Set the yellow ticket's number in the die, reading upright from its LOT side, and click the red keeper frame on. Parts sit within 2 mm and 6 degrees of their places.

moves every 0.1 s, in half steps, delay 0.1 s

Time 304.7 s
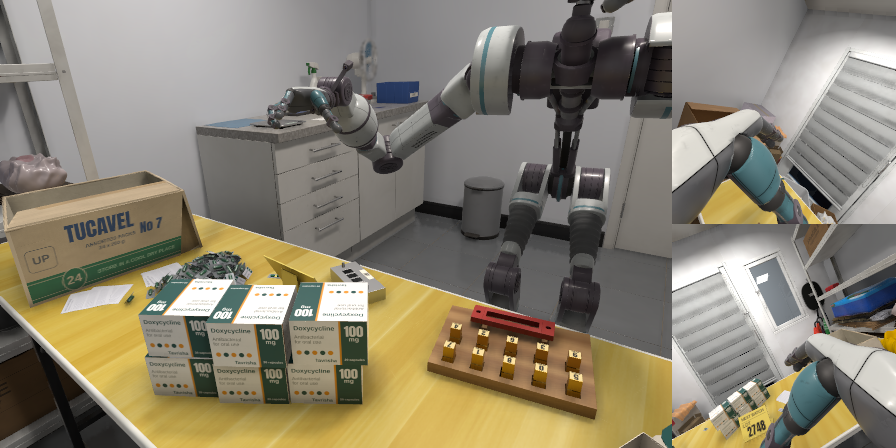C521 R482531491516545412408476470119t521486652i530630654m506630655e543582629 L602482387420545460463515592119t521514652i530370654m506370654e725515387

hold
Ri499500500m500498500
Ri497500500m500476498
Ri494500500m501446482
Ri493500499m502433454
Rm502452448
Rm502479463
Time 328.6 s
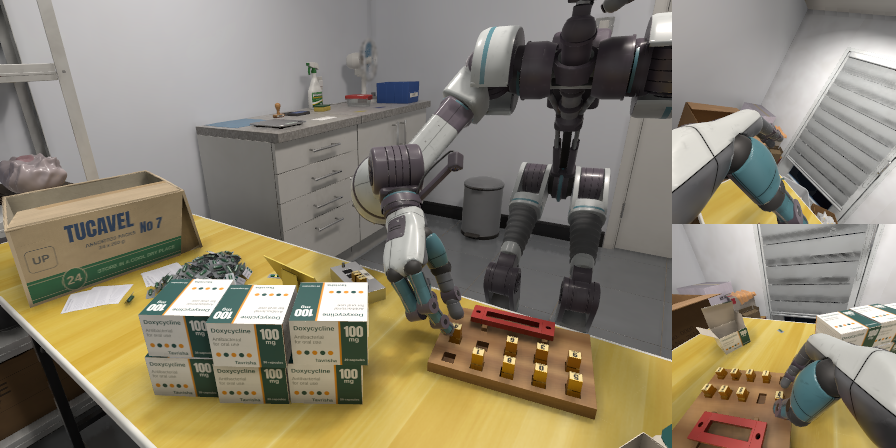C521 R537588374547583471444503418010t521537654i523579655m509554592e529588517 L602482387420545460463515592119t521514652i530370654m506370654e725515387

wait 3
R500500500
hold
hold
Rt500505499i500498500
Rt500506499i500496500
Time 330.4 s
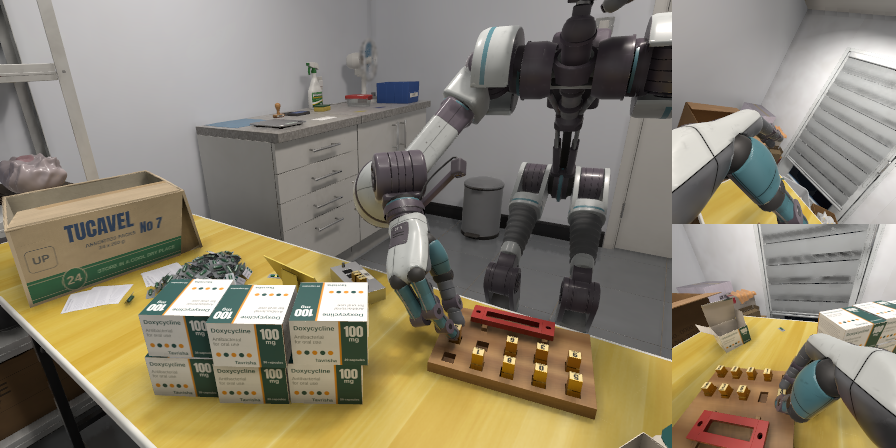C521 R538589373547583471443503418000t521544653i524574654m509554589e529589517 L602482387420545460463515592119t521514652i530370654m506370654e725515387

R500464502500502502500m500500496
R496448507498504501500m500500496
R483448527494510499500
R463462557488518497500m500500496e480512561
R447482578484526498500
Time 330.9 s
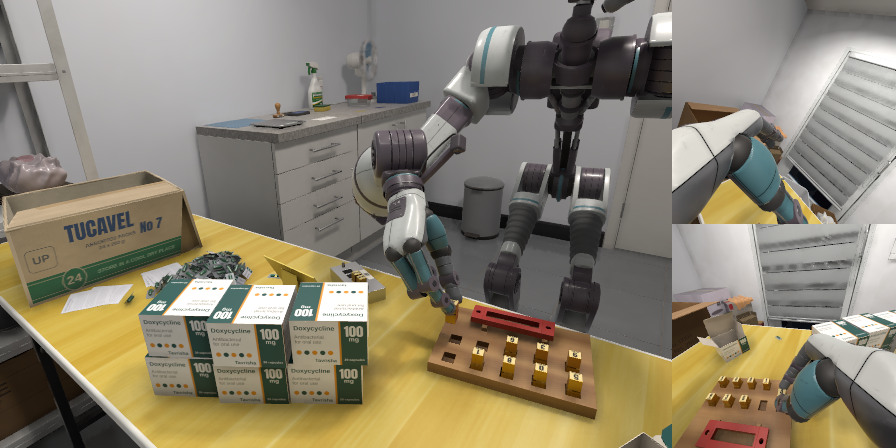C521 R535579376545582466439501421000t521544653i524574654m509554583e527587517 L603482387420545460463515592119t521514652i530370654m506370654e725515387

R444496585482528498500m500501497
R448502582482530498500
R452504577482530498500
R452502575482530498500
R452504575480532497500
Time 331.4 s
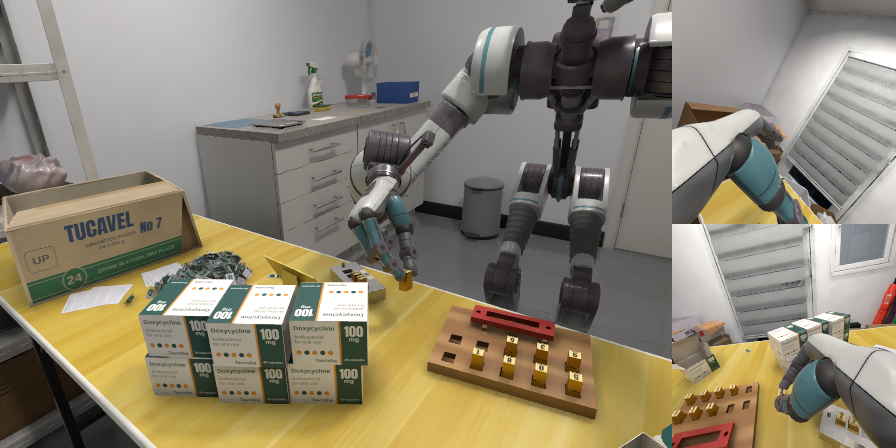C521 R522577395535575443421490439000t521544653i524574654m509555579e527596541 L602482387420545460463515592119t521514652i530370654m506370654e725515387

R452504577480532497500
R451506578482532498500e543538581
R450504576484530498500e541532574
R453506571484526498500
R460508560488520499500
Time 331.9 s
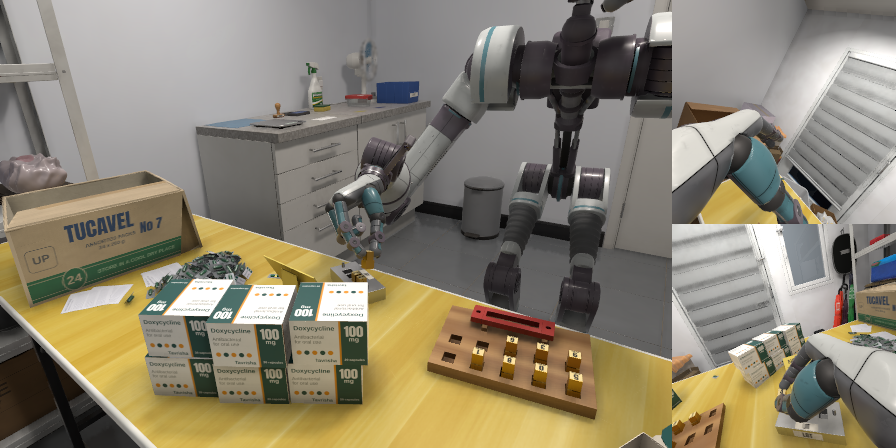C521 R509577414519563425408484464000t521544653i524574654m509555579e537606562 L602482387420545460463515592119t521514652i530370654m506370654e725515387

R468512544492514500500
R479512528496508501500
R490514514498504500500
R497510505
hold
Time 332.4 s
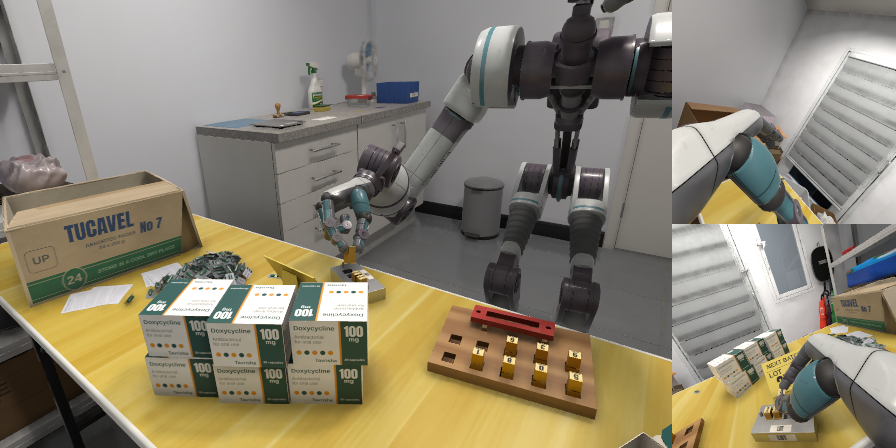C521 R503579423512559420405483473000t521544653i524574654m509555579e544610571 L602482387420545460463515592119t521514652i530370654m506370654e725515387

hold
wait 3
R500516500
R502532499
R502534499t502508498m500501499
R502520500e506504508
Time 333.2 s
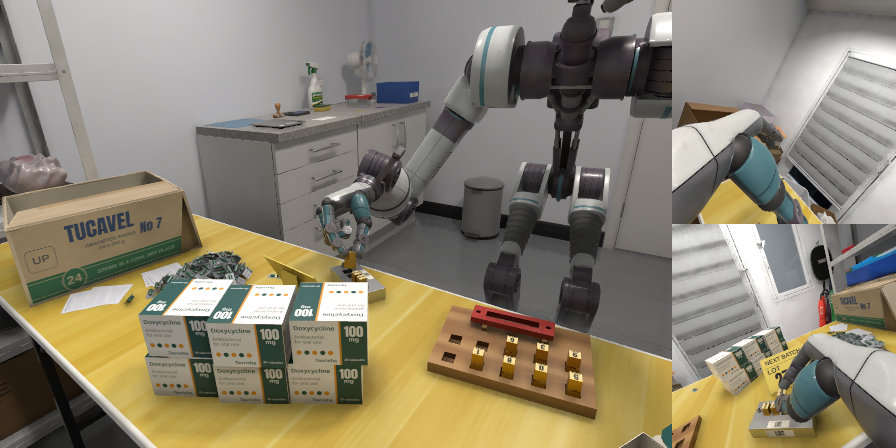C521 R503583422512559420405483473000t521544653i524574654m509555579e546611572 L602482387420545460463515592119t521514652i530370654m506370654e725515387

R501508504500500498500e496498507
R502502507507500498500e489492503
R502498500520500495500e466480481
R501494490531500491500
R498496485540500489500
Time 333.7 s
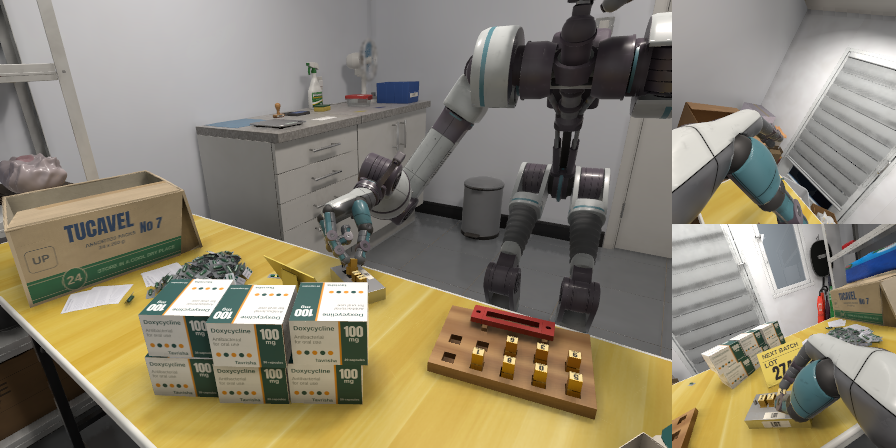C521 R504586423513563423405486472000t522544653i524574654m509556578e544610572 L602482387420545460463515592119t521514652i530370654m506370654e725515387

R498498483540500489500
R497502487533498492500
R499506489526498494500
R498508493
R500508494
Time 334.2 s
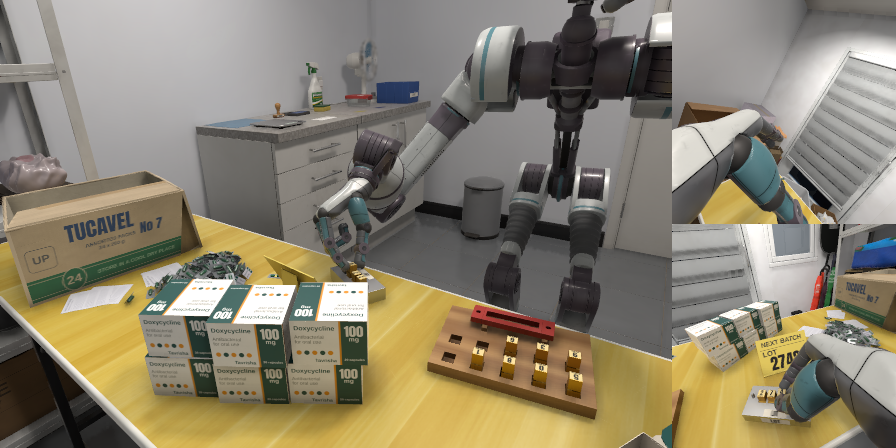C521 R503587421519581444404502471000t521544653i524574654m509556578e531602558 L602482387420545460463515592119t521514652i530370654m506370654e725515387

R500506498502500500500
R500502500
hold
hold
Rt501504499i501496499
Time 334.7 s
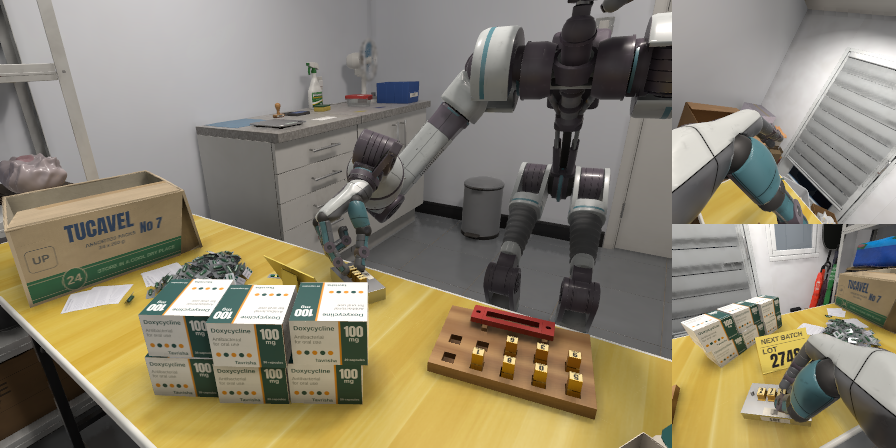C521 R503588420519582447404503471000t521544653i524574654m509556578e531602557 L602482387420545460463515592119t521514652i530370654m506370654e725515387

R500502500t501500500i500499500
Rt500499500i500501500
hold
R500494500t500499500i500501500
R500486500t500499500i500501500
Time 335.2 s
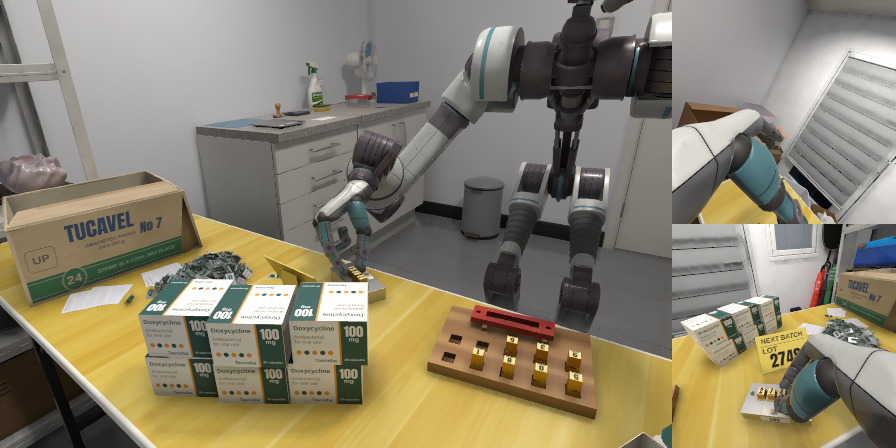C521 R503588420519582447404503471003t522543653i524575655m509556578e531602557 L602482387420545460463515592119t521514652i530370654m506370654e725515387

R500466498500498500500t500496500i499504500
R506454493500496500500t500496500m500499502
R523458467500490500500t500496500i500502500m500500502e485482461
R545478437500482500500m500500506e494486443
R556492417500476500500m500497508e501490432
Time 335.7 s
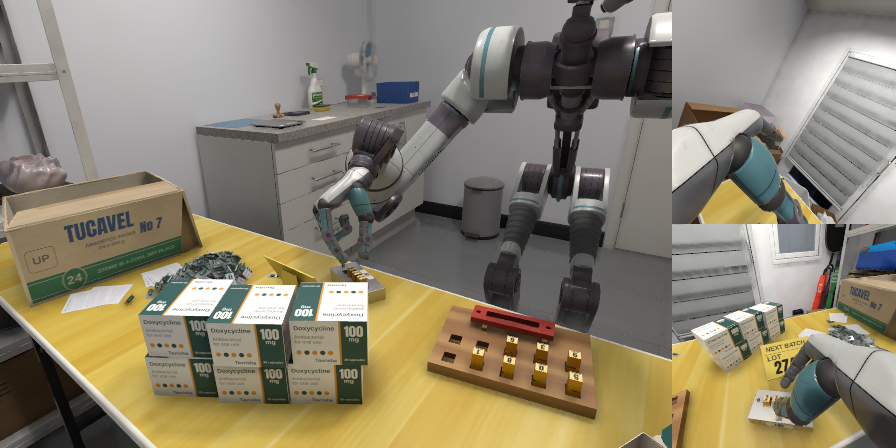C521 R505581418521582447405503468008t521538653i523579655m509556580e528599552 L602482387420545460463515592119t521514652i530370654m506370654e725515387

R559500414500474500500t500499500m499499509e505494429
R559502414498472500500e507492430
R559502414498472500500m500502504e509490432
R559502414498470500500i499500500m500500503
R559502412498470500500
